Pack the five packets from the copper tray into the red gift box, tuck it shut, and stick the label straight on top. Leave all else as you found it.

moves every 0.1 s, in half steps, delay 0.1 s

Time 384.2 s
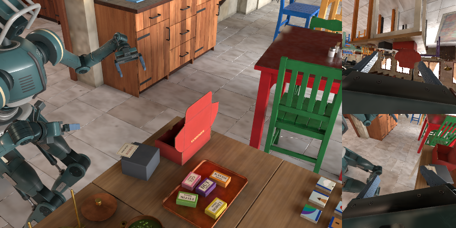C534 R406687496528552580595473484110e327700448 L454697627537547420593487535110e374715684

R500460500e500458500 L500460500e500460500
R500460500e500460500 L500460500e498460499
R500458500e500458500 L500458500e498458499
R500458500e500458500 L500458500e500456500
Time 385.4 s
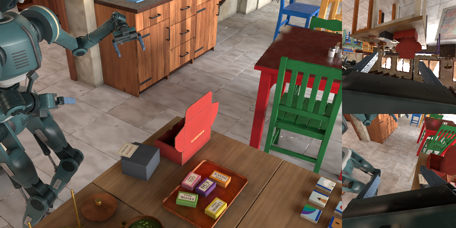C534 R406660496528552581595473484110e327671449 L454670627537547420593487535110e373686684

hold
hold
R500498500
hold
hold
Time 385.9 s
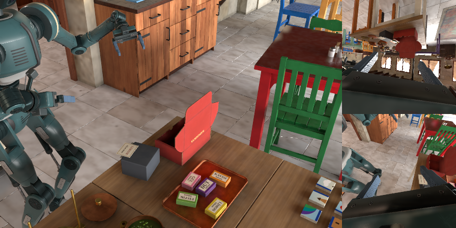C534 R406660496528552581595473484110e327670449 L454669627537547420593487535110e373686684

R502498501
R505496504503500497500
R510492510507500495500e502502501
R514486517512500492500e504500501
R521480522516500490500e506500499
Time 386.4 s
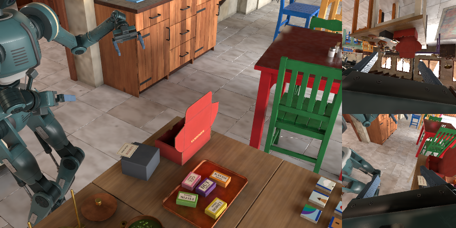C534 R407658498529549582594472483110e327671449 L453669627537547420593487535110e373685684

R525476526519500487500e509504502
R533470530523502485500e510506503
R537464531528504482500e512506505
R543460533532506480500e513508506
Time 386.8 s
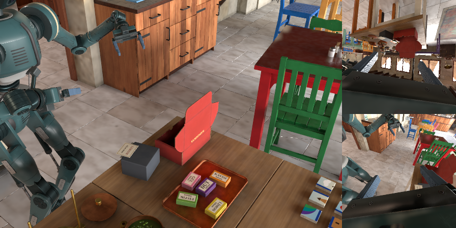C534 R413653504534534588591465478110e330672450 L453669627537547420593487535110e373685684

R548456529535508480500e515510507
R554454526537512481500e516508506
R557454521538516482500e516508506
R561454514540520486500e518510507
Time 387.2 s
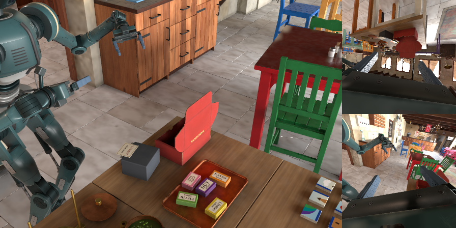C534 R422645509541509591585461465110e332673450 L454669627537547420593487535110e373685684

R567460506540526489500e519510508
R574468499539530493500e521510509
R577480491537534496500e522508508
R581494484534538502500e522506508
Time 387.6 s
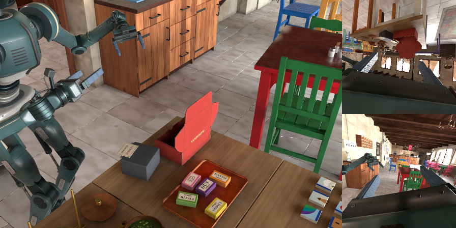C534 R436637511556481581574467441110e337675452 L453669627537547420593487535110e373685684

R583510475532542508500e524506509
R584524468529544516500e525502508
R581540461523546522500e525500505
R575552453520546529500
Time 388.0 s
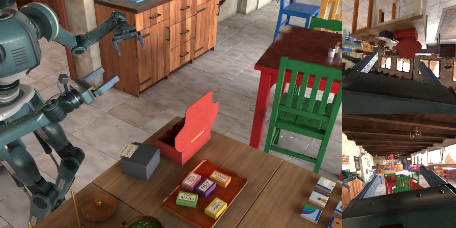C534 R453638507577468555554487417110e342676454 L454669627537547420593487535110e373685684

R569564445515546536500
R559568435511548540500e523484498
R547574424509548546500e521478494
R529578420506544552500e518474491
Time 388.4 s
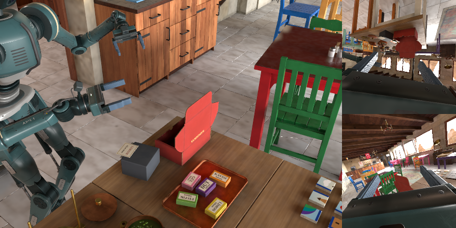C534 R467650496596484524525506403110e347674454 L453669627537547420593487535110e373685684

R513578418505540556500e513470487
R495574421505536556500e511466486
R479572428506530559500e508462484
R464566437506524559500e504466485
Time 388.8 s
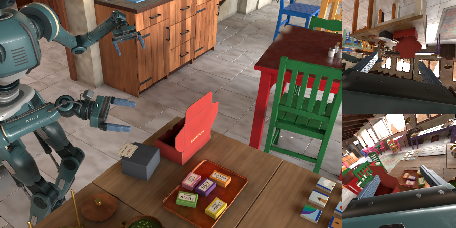C534 R470668478596526492488513402110e350666451 L454669627537547420593487535110e373685684

R452560448504520558500
R443554459505514556500
R439544468505510553500
R435536478506506549500
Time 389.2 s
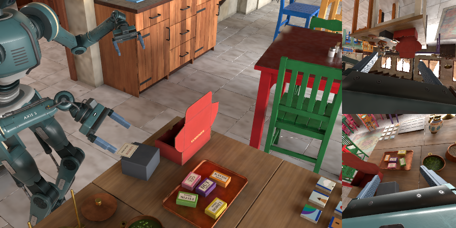C534 R460680467576562483471508405110e350660449 L454669627537547420593487535110e373685684

R437530485506502546500
R439522489505500541500
R445514494506500534500
R453510497506498528500
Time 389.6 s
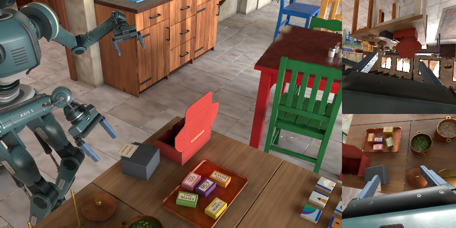C534 R449685464556581484468503405110e350657447 L453669627537547420593487535110e373685684

R462506499504498524500
R472504500503498518500
R482502500503498513500
R493500499
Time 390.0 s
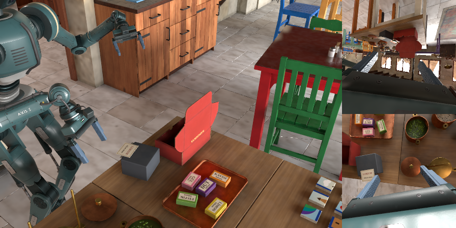C534 R440687464540591487469500405110e349655447 L454669627537547420593487535110e373685684

hold
R500500500
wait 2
B502500500
B510501501
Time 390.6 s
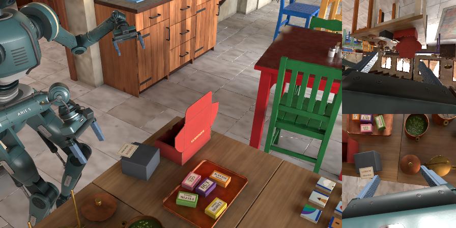C534 R439686464539591488470500405110e349655447 L453669627537547420593487535110e373685684

B521503503
B533505505
B543506507
B552507508
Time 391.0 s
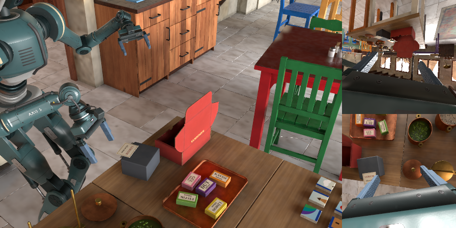C534 R450686464539591488471500404110e358655446 L463669627538547420592487536110e379685684

B559508509
B564509509
B567510510
B568510510
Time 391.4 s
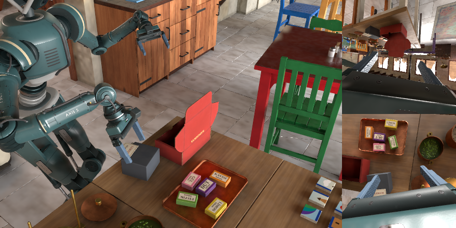C534 R478686465539591489473500404110e385655445 L487669628540547421591487538110e401685683

B568510511
B566509510
B561509509
B555508508
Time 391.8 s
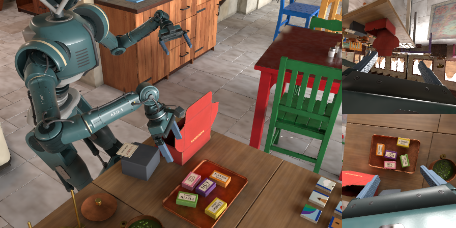C534 R510687467539591490476500403110e417655444 L513670631542548423590488541110e426685682

B547507507
B537505506
B527504504
B516502503
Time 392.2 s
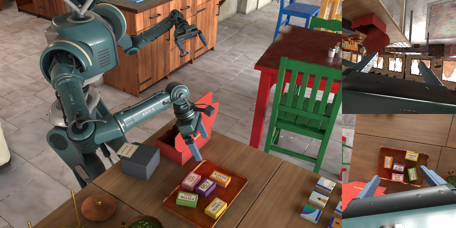C534 R531687469539591491478500402110e441655444 L531670633543548423590488543110e444685683

hold
hold
hold
hold
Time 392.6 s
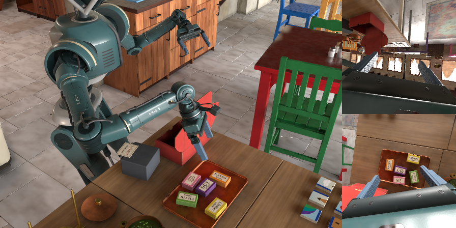C534 R533686469540591491478500402110e445655444 L533669633544547424589487543110e447685683

hold
hold
hold
R487520494
R473544486502500501460
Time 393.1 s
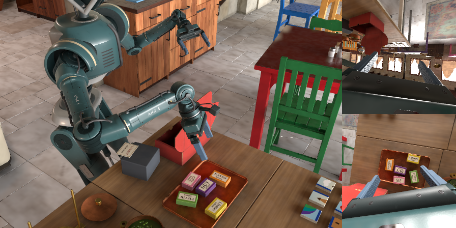C534 R533686469540591491478500402110e445655444 L533669633544547424589487543110e447685683

R457566477502502504460
R449576474502502504460
R446584471502502504500
R447588470501500506500
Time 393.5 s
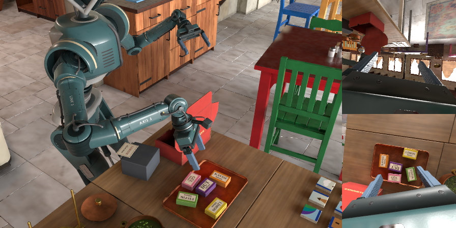C534 R526698465538592492477500403089e436656441 L533669633544547424589487543110e448685683

R453588472501500506500
R459586474501500506500
R472572480
R486554486500500503500
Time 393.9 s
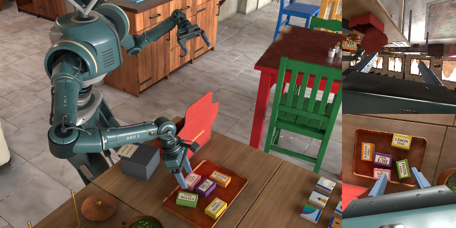C534 R516716460534594492477500403067e427656439 L533669633544547424589487543110e448685683

R494530492
hold
hold
hold
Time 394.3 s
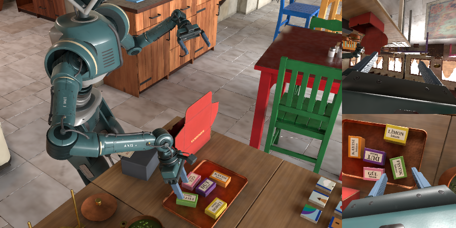C534 R514724457533594492477500403067e425657439 L533669633544547424589487543110e448685683

R506522499
R511544499
R513552497
R511544496
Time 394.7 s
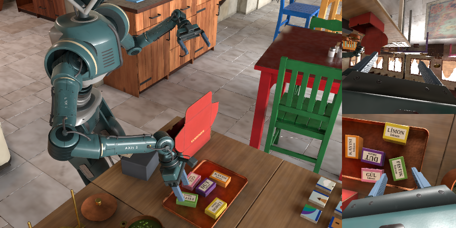C534 R515730457533594492477500403067e427660441 L533669633544547424589487543110e448685683

R511536496
R510530498500500500475
R507520498
R503510500
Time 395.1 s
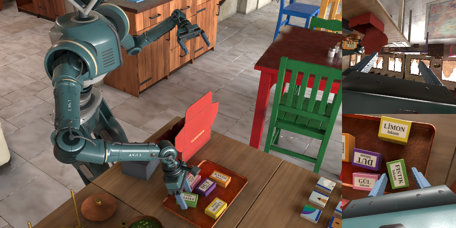C534 R517736457533594492477500403063e429663442 L533669633544547424589487543110e448685683

hold
hold
R496482505
R487458510
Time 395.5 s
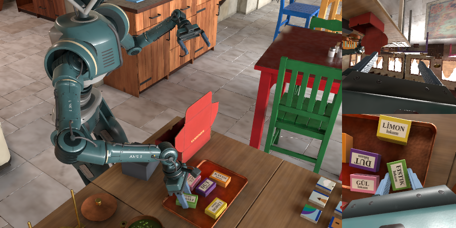C534 R517737457533594492477500403044e429663442 L533669633544547424589487543110e448685683

R467440525500502500500
R446440546500506503500
R434444562501510506500
R430444572502514507500
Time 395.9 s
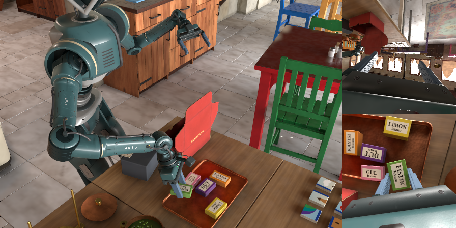C534 R511727462532594492476500403044e425658440 L533669633544547424589487543110e448685683

R431448581502514507500
R439452587501514506500
R450458596499516504500
R463462604500516503500
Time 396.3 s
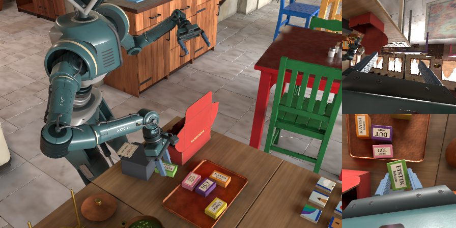C534 R496715480527596489465499406044e424656439 L533669633544547424589487543110e448685683

R485474609502516501500
R505484613500516500500
R525498611498516499500
R536508607498516496500
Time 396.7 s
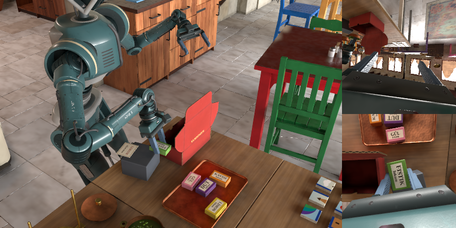C534 R493710500526596486456499410044e436667446 L533669633544547424589487543110e448685683

R545520602497518495500e603540585
R549528595498516493500e594514578
R544530572499512494500e571500558
R530530548500506497500e541504542
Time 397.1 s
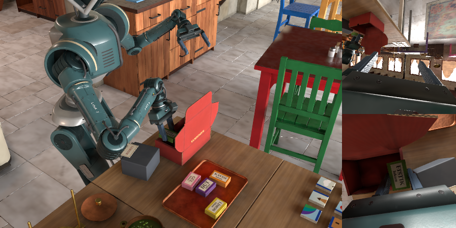C534 R503715523528594481444499417044e461677466 L533669633544548424589487543110e448685683

R517520524
R506508508
hold
hold
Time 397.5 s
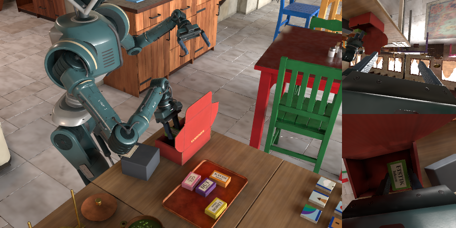C534 R506718528528594480443500418044e463677470 L533669633544547424589487543110e448685683

hold
R503522500500502500500
R507544498
R507562498
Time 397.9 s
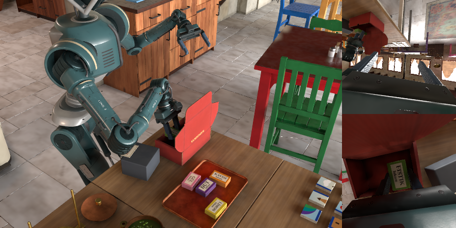C534 R506719527528594480442500418044e463678469 L533669633544547424589487543110e448685683

R508562496
R507554498501502498500
R507542498
R504532498
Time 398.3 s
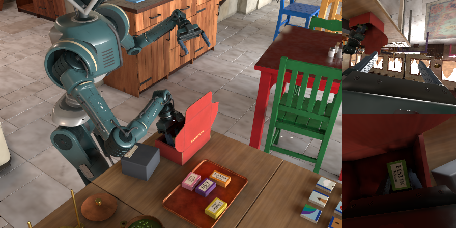C534 R508733527528594480441500419044e460682470 L533669633544547424589487543110e448685683

R503524497500500500507
R501516498
hold
hold
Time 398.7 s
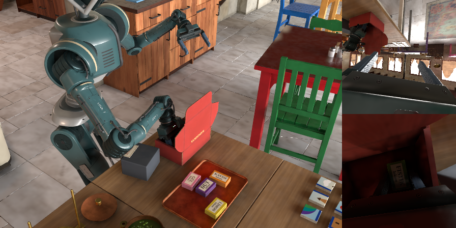C534 R509737526528594480441500419051e459682471 L533669633544547424589487543110e448685683

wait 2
R497480503
R493458505
R490436500
R487424494
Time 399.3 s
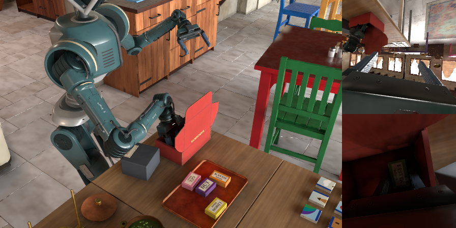C534 R508733527528594480441500419051e460681470 L533669633544547424589487543110e448685683

R481410482
R477404471e505452463
R476404457503498500500e501424442
R478408445504498498500e489414431
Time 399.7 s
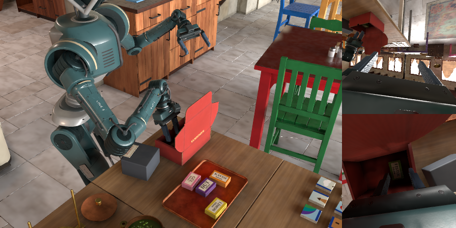C534 R504716524528594480441501419051e461675465 L533669633544547423589487543110e448685683

R479416434504500498500e465428430
R484418425504500498540
R493430417504500498540
R503442409504500498535
